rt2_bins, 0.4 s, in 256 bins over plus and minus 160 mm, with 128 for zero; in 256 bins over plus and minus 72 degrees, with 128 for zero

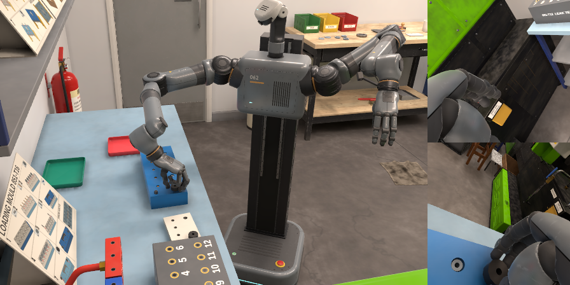R 561 -256 78, 1 0 -100, -16 99 0, 32, tips 16 23 124, 26 71 124, 6 71 124, -13 40 66. L 424 404 331, -1 0 -100, -100 -7 1, 96, tips 17 13 122, 29 -106 123, 6 -107 125, -18 -107 121. Base. Camera 1756 254 928, -85 -26 -46, -29 96 1

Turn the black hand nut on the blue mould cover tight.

0 129 129 128 128 128 178 170 128 128 128 128 128 128 128 128 128 128 128 128 128 128 128 128 128 128 0 128 128 128 128 128 128 128 128 128 128 128 128 128 128 128
